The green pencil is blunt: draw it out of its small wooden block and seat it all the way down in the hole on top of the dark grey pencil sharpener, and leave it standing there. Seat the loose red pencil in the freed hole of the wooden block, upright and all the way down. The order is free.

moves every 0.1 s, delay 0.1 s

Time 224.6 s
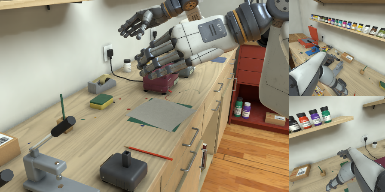C524 R488545479436566460445498583096t515488623i521606624m504606625r487607622l472604602e564554524 L512538379456566561586511550096t515512623i521394624m504394625r487393622l472396602e581565331

hold
Rm500498500
Ri498500500m500481499r500489501l500498501
Ri496500500m500456485r500458494l502476507
Ri495500500m502445462r502437467l506446496
Rm502458456r503449447l507439468
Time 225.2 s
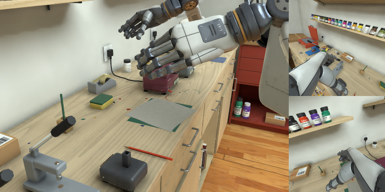C524 R488545479436566460445498583086t515488623i518605624m504573618r487578620l473590608e564554524 L512538379456566561586511550096t515512623i521394624m504394625r487393622l472396602e581565331

Ri498500500m502482469r502476456l505461455
Rr501496479l501489465
Rm500499494l500501483
Rt500501500i500499500m500500495r500501495
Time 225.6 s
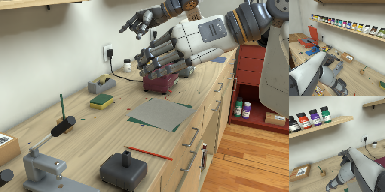C524 R488545479436566460445498583072t515488623i516605624m506544578r490539570l478539563e564554524 L512538379456566561586511550096t515512623i521394624m504394625r487393622l472396602e581565331

R495507503498496498500t500511501i500489501r500501496l501500497
R486518508496489496500t500514501i500488501
R478528512496483495500t500514499i499485495
R472534513497479496500t500511493i500486488
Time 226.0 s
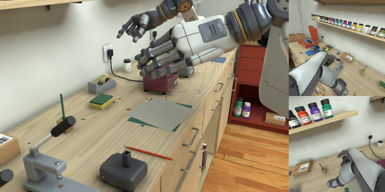C524 R484550481444567450436504577054t515499624i516594625m506544574r490540566l479539560e565560523 L512538379456566561586511550096t515512623i521394624m504394625r487393622l472396602e581565331

R469534508501477499500t500513485i500486483
R466533503506476501500t500511485i501490488
R465529498510477503500t501511489i501490494
R467524493513479504500t501510495i501490499
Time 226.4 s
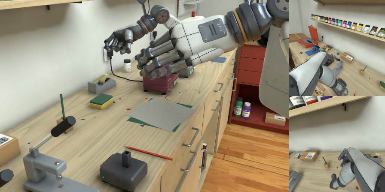C524 R472565484466570438414503551030t516515610i516576608m506544574r490540566l479539560e567566520 L512538379456566561586511550096t515512623i521394624m504394625r487393622l472396602e581565331

R469520490516481505500i501495500
R470517489518483506500t501509499i501495500
R472514488519485506500t500499500i501497499r500500499l500500499
R473512486520485506500t500505498i501490496m500500497r500500497l500500498
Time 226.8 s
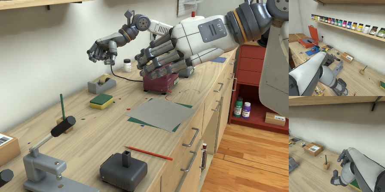C524 R458576480478584450403487520015t517526606i518567608m506544574r490540566l479539560e554558517 L512538379456566561586511550096t515512623i521394624m504394625r487393622l472396602e581565331

R475511484521486506500t500501500i500498500m501500500r500500499l500500499
R476510483523487505500m500500501r500500501l500500501
R477509482523488504500t501500500i500501501l500500501
R477508481523489504500t501507497i501493497m500500499r500500499l500500499
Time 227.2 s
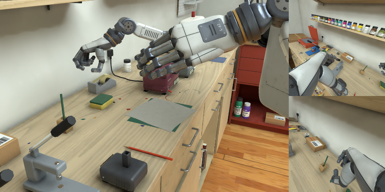C524 R447581474481595476402479494012t517527606i518565607m506544574r490540566l479539559e542559506 L512538379456566561586511550096t515512623i521394624m504394625r487393622l472396602e581565331

R478507481523489504500t501501500i499500500m500500501r500501500l501500500
R480506482523490503500t500500501i499502501m500500501r500500501
R480506481523490503500t500498502m500500501r500500501l500500501
R479507480523491503500
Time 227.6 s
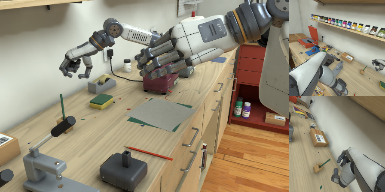C524 R439584468479598503406480473010t518529606i518564607m506543575r490540566l479539559e534558496 L512538379456566561586511550096t515512623i521394624m504394625r487393622l472396602e581565331

R479510484520493502500
R479515488515494502500
R482516492509496501500
R488513496
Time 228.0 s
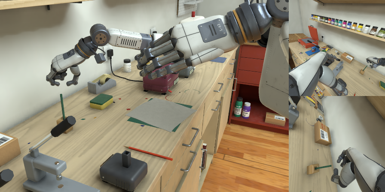C524 R430589463475593526410488459010t518529607i518565608m506543575r490540566l479539560e527554482 L512538379456566561586511550096t515512623i521394624m504394625r487393622l472396602e581565331

R493508499
R496505500
hold
hold
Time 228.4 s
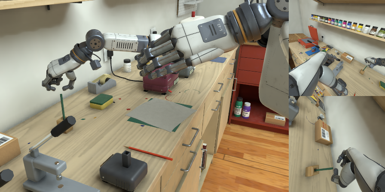C524 R427592463475593527410488458010t518529607i518565608m506543575r490540566l479539560e525552476 L512538379456566561586511550096t515512623i521394624m504394625r487393622l472396602e581565331

hold
R500501501
R501505503
R501509504
R501513503
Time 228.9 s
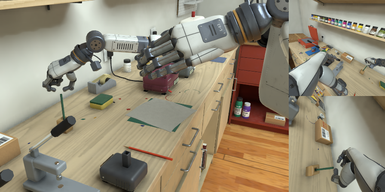C524 R427593463475593527410488458010t518529607i518565608m506543575r490540566l479539560e525553476 L512538379456566561586511550096t515512623i521394624m504394625r487393622l472396602e581565331

R500515500
R500513499
R500509499
R500505500
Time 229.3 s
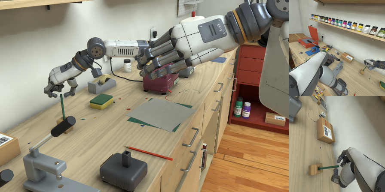C524 R427599464475593527410488458010t518529607i518565608m506543575r490540566l479539560e525555475 L512538379456566561586511550096t515512623i521394624m504394625r487393622l472396602e581565331

hold
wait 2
R500500501t500505500i501495500
R499500502
Ri501495500
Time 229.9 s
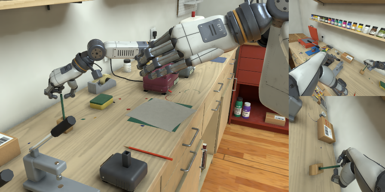C524 R427600464475593527410488458009t518530607i518564608m506543575r490540566l479539560e526555475 L512538379456566561586511550096t515512623i521394624m504394625r487393622l472396602e581565331

Rt500502500i500495500
Ri500495500
Rt500497500i500495500
Ri501495500
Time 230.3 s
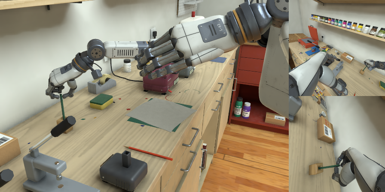C524 R427600464475593527410488458001t518534607i518557608m506543574r490540566l479539560e525555475 L512538379456566561586511550096t515512623i521394624m504394625r487393622l472396602e581565331

Ri501495500
Rt500503499i500499499m500500499r500500499l500500499
Rt500504499i500500499m500500497r500500497l500500498
Rt500504499i500500499l501500497
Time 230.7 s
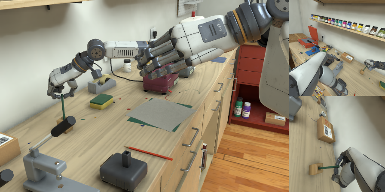C524 R427600464475593527410488458000t518533606i519553608m506543574r490540566l478539559e525555475 L512538379456566561586511550096t515512623i521394624m504394625r487393622l472396602e581565331

Rm500500497r500500497
Ri500498499m500500498r500501498
Rm500500498l500501499
hold
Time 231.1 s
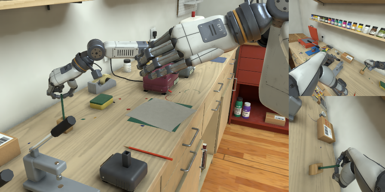C524 R427600464475593527410488458000t517535606i519553608m507543571r490540563l479539557e525555475 L512538379456566561586511550096t515512623i521394624m504394625r487393622l472396602e581565331

Rt500502499
R500498500
R500489500
R500477501
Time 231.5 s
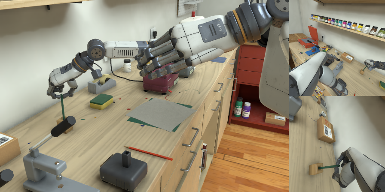C524 R427599464475593527410488458000t517535606i519553607m507543570r490541562l479540556e525555475 L512538379456566561586511550096t515512623i521394624m504394625r487393622l472396602e581565331

R501467500
R503461498500499500500
R510460490501495500500
R519465481501490500500
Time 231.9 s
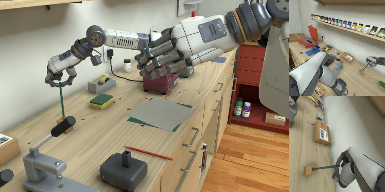C524 R427586464475593527410488458000t517535606i519553607m507543570r490541562l479540556e525551478 L512538379456566561586511550096t515512623i521394624m504394625r487393622l472396602e581565331

R527477471501485501500
R533490465501481501500
R535497463500480500500e508510516
R535497462500480500500
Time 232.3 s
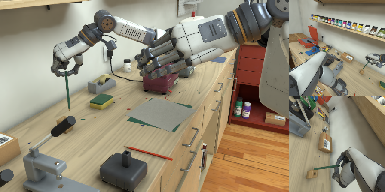C524 R438576452468592522421487440000t517535606i519553607m507543570r490541562l479540556e527553485 L512538379456566561586511550096t515512623i521394624m504394625r487393622l472396602e581565331

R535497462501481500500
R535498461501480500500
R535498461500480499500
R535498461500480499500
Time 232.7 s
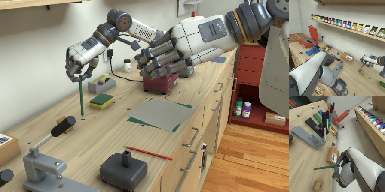C524 R452574435462592513442488420000t517535606i519553607m507543570r490541562l479540556e530556488 L512538379456566561586511550096t515512623i521394624m504394625r487393622l472396602e581565331

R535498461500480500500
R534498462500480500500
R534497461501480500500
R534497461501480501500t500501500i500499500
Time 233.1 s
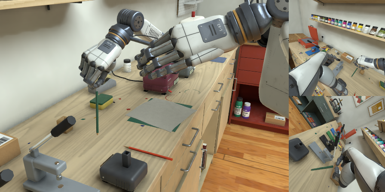C524 R467573417461592502468488406000t517536606i519552607m507543569r490541562l479540556e529558486 L512538379456566561586511550096t515512623i521394624m504394625r487393622l472396602e581565331

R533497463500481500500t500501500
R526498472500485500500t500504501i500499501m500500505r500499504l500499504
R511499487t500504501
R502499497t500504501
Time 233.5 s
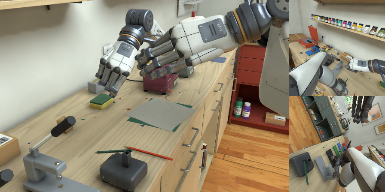C524 R481572401461592492495489401000t518537606i519552607m507543570r490541563l479540557e528559480 L512538379456566561586511550096t515512623i521394624m504394625r487393622l472396602e581565331

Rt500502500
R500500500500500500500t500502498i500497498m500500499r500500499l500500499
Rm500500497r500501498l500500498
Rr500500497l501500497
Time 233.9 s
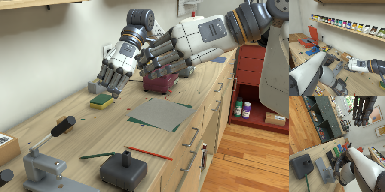C524 R481571401461592491496489401000t517540607i519552608m507543574r490540566l478539560e528559479 L512538379456566561586511550096t515512623i521394624m504394625r487393622l472396602e581565331

R499502501
R496512504498504497500t500499500i500501500r500500499
R492525508495509494500t500494500i499508500m499500502r500500502l500500501
R489536512493512492500t500490501i498514500l500500502
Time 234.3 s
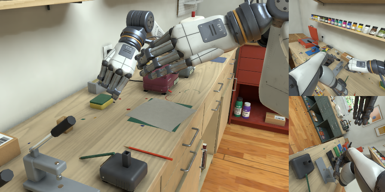C524 R481574401462592491493488401000t517539606i519551608m507543571r490540563l479539557e528560480 L512538379456566561586511550096t515512623i521394624m504394625r487393622l472396602e581565331

R487542515492514491500t500490502m500500502
R486545515492515491500m500500501r500500502l500500502
R485546515492515491500t500497499l500500501
R487546512492513492500t500499499i500501500
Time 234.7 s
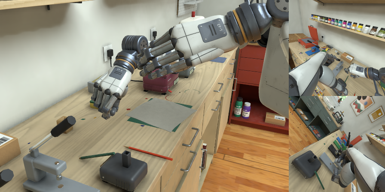C524 R476591407472595487471479406010t517529608i518565608m506543573r491540565l479539559e534569485 L512538379456566561586511550096t515512623i521394624m504394625r487393622l472396602e581565331

R488544508494511494500
R490539504496508496500
R492532500498504498500
R495523498499502499500
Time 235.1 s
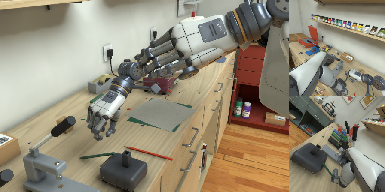C524 R472610411479596483454475415011t517528606i518566608m506543574r491540566l479539560e539576485 L512538379456566561586511550096t515512623i521394624m504394625r487393622l472396602e581565331

R497516498
R498508499
R499503499
R500501499
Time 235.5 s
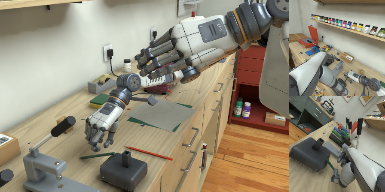C524 R470618410480596482452474416012t517528606i518566608m506543574r491540566l479539560e540578482 L512538379456566561586511550096t515512623i521394624m504394625r487393622l472396602e581565331

hold
hold
R500505499
R500509499
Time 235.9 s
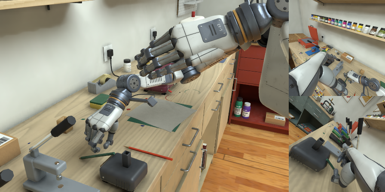C524 R470619410479596482453474416012t517528606i518566608m506543574r491540566l479539560e540579482 L512538379456566561586511550096t515512623i521394624m504394625r487393622l472396602e581565331

R499512498
R498510498
R498508499
R498505499
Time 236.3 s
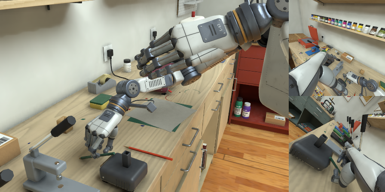C524 R469623409480596482453474416012t517528606i518566608m506543574r491540566l479539560e540580480 L512538379456566561586511550096t515512623i521394624m504394625r487393622l472396602e581565331

hold
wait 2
R500500500t500505500i500495500
R500501500
hold
